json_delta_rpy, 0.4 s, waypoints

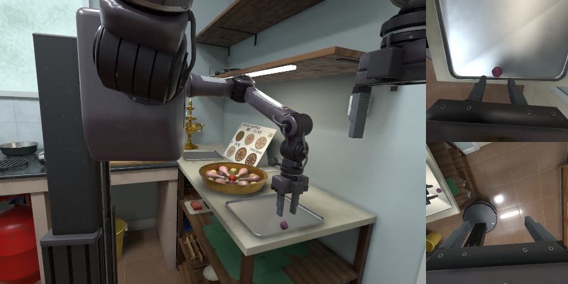R 421 -293 373, 0 0 -100, 0 -100 0, 110. L 482 48 69, 0 0 -100, 98 18 0, 42. Base. Camera 120 -542 410, 17 97 -19, 99 -16 5

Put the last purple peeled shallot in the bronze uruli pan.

{"right": {"position": {"x": 0.2, "y": 0.3, "z": 0.0}}, "left": {"position": {"x": 0.5, "y": 0.5, "z": -48.3}, "rotation": {"roll": 0.0, "pitch": 0.2, "yaw": 0.0}, "grip": 0.36}, "base": {"forward": 0.0, "left": 0.2, "turn_left": 0.0}}
